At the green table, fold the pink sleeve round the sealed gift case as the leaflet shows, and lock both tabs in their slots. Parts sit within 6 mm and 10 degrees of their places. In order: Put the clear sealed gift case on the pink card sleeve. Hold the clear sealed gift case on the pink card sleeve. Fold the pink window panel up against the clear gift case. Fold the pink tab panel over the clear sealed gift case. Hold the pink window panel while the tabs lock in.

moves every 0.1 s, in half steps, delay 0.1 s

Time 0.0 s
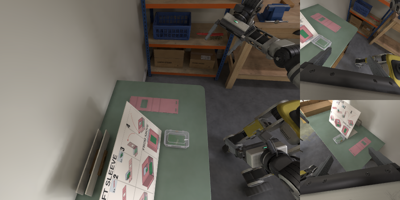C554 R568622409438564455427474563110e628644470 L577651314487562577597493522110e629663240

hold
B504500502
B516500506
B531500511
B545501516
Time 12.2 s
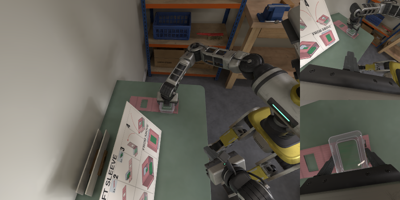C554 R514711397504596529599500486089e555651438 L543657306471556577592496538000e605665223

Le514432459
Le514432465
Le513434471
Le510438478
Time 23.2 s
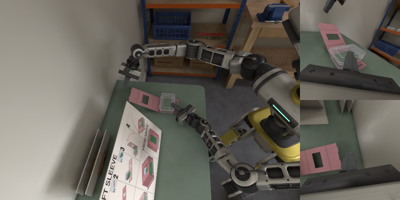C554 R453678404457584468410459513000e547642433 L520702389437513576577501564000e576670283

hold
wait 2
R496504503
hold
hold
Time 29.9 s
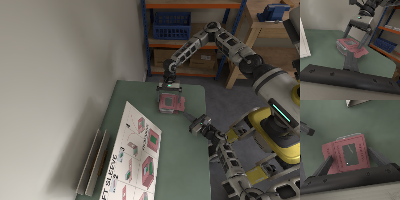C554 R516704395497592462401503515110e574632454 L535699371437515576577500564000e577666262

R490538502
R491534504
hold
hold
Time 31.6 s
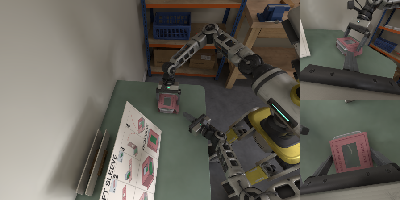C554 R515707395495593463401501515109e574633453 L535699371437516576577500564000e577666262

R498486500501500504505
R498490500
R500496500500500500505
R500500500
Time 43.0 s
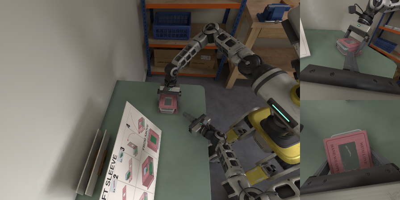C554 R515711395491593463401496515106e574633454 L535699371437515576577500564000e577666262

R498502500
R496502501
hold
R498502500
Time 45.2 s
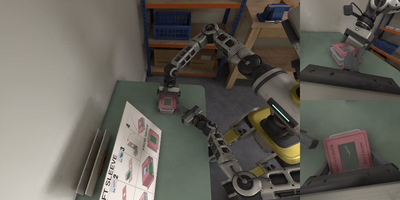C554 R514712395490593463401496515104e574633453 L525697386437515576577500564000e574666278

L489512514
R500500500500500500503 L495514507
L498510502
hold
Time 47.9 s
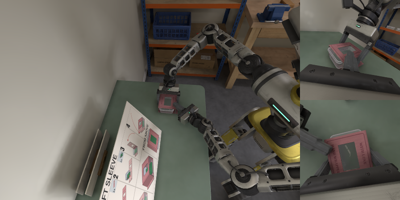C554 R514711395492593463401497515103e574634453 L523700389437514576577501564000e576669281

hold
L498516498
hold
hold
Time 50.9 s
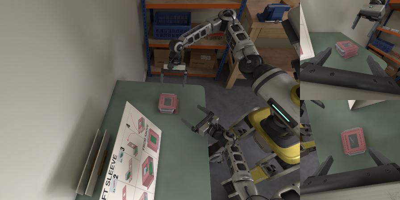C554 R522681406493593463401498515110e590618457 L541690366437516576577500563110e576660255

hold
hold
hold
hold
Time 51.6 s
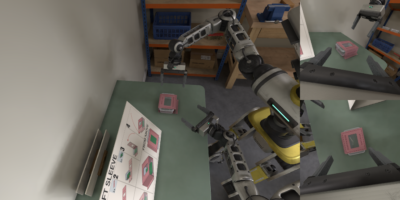C554 R522682406493593463401498515110e590618457 L541690366437516576577500563110e576660255

done
